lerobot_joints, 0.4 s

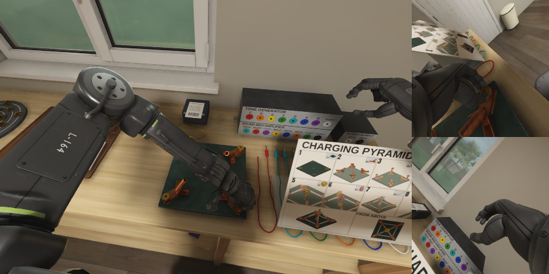R joints 86 92 -81 126 64 -19 30, 510 -289 372, 58 27 -76, 69 32 65, 28, tips 13 19 105, 20 59 105, 5 60 105, -8 34 55, -18 33 50. L joints 94 11 -133 107 56 -13 31, 364 -71 51, 0 0 -100, -1 100 0, 13, tips 9 -27 102, 19 -53 105, 5 -53 104, -8 -34 53, -18 -33 48. Torso joints 740. Base. Head 8 48. Camera 128 9 629, 66 9 -74, 14 -99 0
{"right_j1.pos": 85.9, "right_j2.pos": 92.0, "right_j3.pos": -80.9, "right_j4.pos": 126.1, "right_j5.pos": 64.1, "right_j6.pos": -19.2, "right_j7.pos": 29.8, "right_grip.pos": 35, "right_thumb_x.pos": 12.9, "right_thumb_y.pos": 18.9, "right_thumb_z.pos": 104.8, "right_index_x.pos": 19.8, "right_index_y.pos": 59.4, "right_index_z.pos": 105.3, "right_middle_x.pos": 5.1, "right_middle_y.pos": 60.0, "right_middle_z.pos": 105.3, "right_ring_x.pos": -8.2, "right_ring_y.pos": 34.0, "right_ring_z.pos": 55.5, "right_little_x.pos": -18.1, "right_little_y.pos": 32.8, "right_little_z.pos": 49.7, "left_j1.pos": 94.3, "left_j2.pos": 10.5, "left_j3.pos": -132.8, "left_j4.pos": 106.7, "left_j5.pos": 55.9, "left_j6.pos": -13.0, "left_j7.pos": 31.0, "left_grip.pos": 16, "left_thumb_x.pos": 8.6, "left_thumb_y.pos": -27.1, "left_thumb_z.pos": 101.6, "left_index_x.pos": 19.4, "left_index_y.pos": -52.5, "left_index_z.pos": 104.5, "left_middle_x.pos": 4.9, "left_middle_y.pos": -53.3, "left_middle_z.pos": 104.3, "left_ring_x.pos": -8.0, "left_ring_y.pos": -34.0, "left_ring_z.pos": 53.3, "left_little_x.pos": -17.8, "left_little_y.pos": -33.5, "left_little_z.pos": 47.9, "t1.pos": 740.1, "forward.pos": 0.0, "left.pos": 0.0, "turn_left.pos": 0.0, "pan.pos": 8.0, "tilt.pos": 48.0}

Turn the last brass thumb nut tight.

{"right_j1.pos": 85.9, "right_j2.pos": 91.8, "right_j3.pos": -80.9, "right_j4.pos": 125.8, "right_j5.pos": 64.4, "right_j6.pos": -19.1, "right_j7.pos": 29.4, "right_grip.pos": 35, "right_thumb_x.pos": 13.0, "right_thumb_y.pos": 19.0, "right_thumb_z.pos": 104.9, "right_index_x.pos": 19.7, "right_index_y.pos": 58.9, "right_index_z.pos": 105.2, "right_middle_x.pos": 5.1, "right_middle_y.pos": 60.0, "right_middle_z.pos": 105.3, "right_ring_x.pos": -8.3, "right_ring_y.pos": 34.0, "right_ring_z.pos": 54.9, "right_little_x.pos": -18.0, "right_little_y.pos": 32.9, "right_little_z.pos": 49.7, "left_j1.pos": 94.2, "left_j2.pos": 9.2, "left_j3.pos": -134.6, "left_j4.pos": 105.0, "left_j5.pos": 56.8, "left_j6.pos": -10.6, "left_j7.pos": 29.7, "left_grip.pos": 14, "left_thumb_x.pos": 12.9, "left_thumb_y.pos": -26.1, "left_thumb_z.pos": 103.6, "left_index_x.pos": 19.5, "left_index_y.pos": -52.6, "left_index_z.pos": 105.5, "left_middle_x.pos": 4.9, "left_middle_y.pos": -52.2, "left_middle_z.pos": 104.3, "left_ring_x.pos": -9.0, "left_ring_y.pos": -34.0, "left_ring_z.pos": 53.3, "left_little_x.pos": -17.7, "left_little_y.pos": -33.6, "left_little_z.pos": 47.9, "t1.pos": 739.5, "forward.pos": -0.1, "left.pos": -0.1, "turn_left.pos": 0.0, "pan.pos": 8.1, "tilt.pos": 48.0}
